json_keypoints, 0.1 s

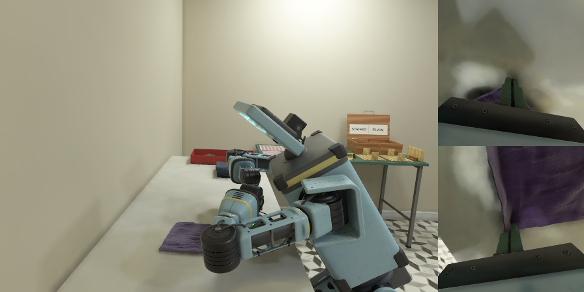R 296 -102 25, -1 7 -100, 100 0 -1, 2. L 301 95 25, 2 -7 -100, 70 71 -3, 3. Base. Camera 315 1151 597, 9 -98 -19, -100 -10 3
{"right": {"points": [297.2, -110.2, 145.2, 284.8, -102.2, 25.6, 307.0, -102.2, 25.3]}, "left": {"points": [297.9, 102.9, 144.3, 308.6, 103.2, 24.2, 292.5, 86.9, 25.0]}, "base": [0.0, 0.0, 0.000]}

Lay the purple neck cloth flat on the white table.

{"right": {"points": [298.2, -109.9, 145.2, 285.6, -102.0, 25.7, 305.6, -102.0, 25.3]}, "left": {"points": [298.4, 103.9, 144.9, 307.6, 103.0, 24.8, 293.3, 88.5, 25.6]}, "base": [0.0, -0.2, 0.000]}
